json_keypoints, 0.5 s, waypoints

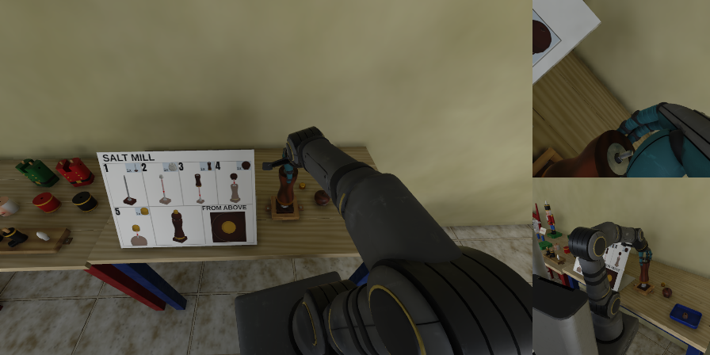R 426 -23 988, 1 -1 -100, 98 -21 1, 50, tips 13 8 105, 20 70 105, 4 71 105. Base. Camera 16 141 1446, 65 -16 -74, -23 -97 0
{"arm": {"points": [425.1, -22.0, 1107.7, 391.6, -15.9, 987.4, 460.1, -30.6, 988.0], "thumb": [13.1, 8.0, 104.5], "index": [19.8, 70.5, 105.4], "middle": [4.4, 70.7, 105.4]}, "base": [0.0, 0.0, 0.000]}

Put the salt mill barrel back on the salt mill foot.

{"arm": {"points": [425.1, -21.8, 1093.3, 398.8, -17.2, 973.1, 452.9, -28.8, 973.5], "thumb": [13.8, 24.8, 103.0], "index": [18.9, 62.8, 104.6], "middle": [4.3, 61.5, 104.1]}, "base": [0.2, -0.2, 0.000]}
